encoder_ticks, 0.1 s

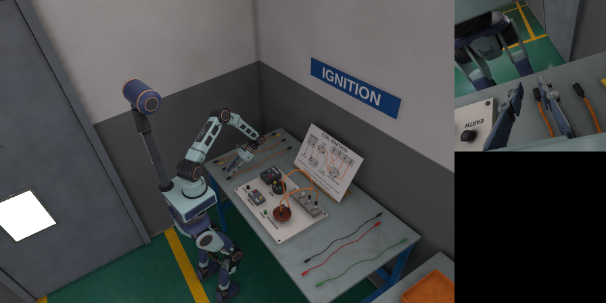R joints -22 63 -21 88 30 89 -3, 343 111 73, -80 17 -58, 21 98 0, 33. Torso joints 398. Base. Camera -427 -1193 1518, 39 66 -65, 79 -60 -14
1799,2767,1803,3054,2388,3064,2011,33,398,0,0,2048

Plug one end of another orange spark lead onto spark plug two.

1797,2797,1818,3030,2389,3067,2011,33,398,0,0,2048
